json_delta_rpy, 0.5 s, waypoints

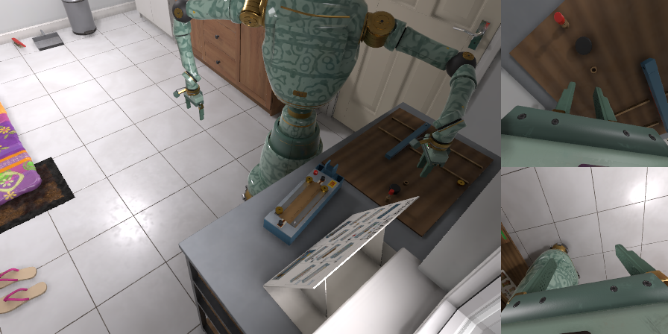R 103 -523 682, 0 0 -100, -56 -83 0, 110. L 428 497 919, 0 0 -100, -98 -18 0, 35. Base. Camera 1391 107 1798, -66 -16 -73, -27 96 3

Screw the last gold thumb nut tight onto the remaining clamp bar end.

{"right": {"position": {"x": 0.2, "y": -0.2, "z": -0.2}}, "left": {"position": {"x": -49.4, "y": 112.3, "z": -24.1}, "rotation": {"roll": -0.1, "pitch": 0.2, "yaw": 36.7}}}
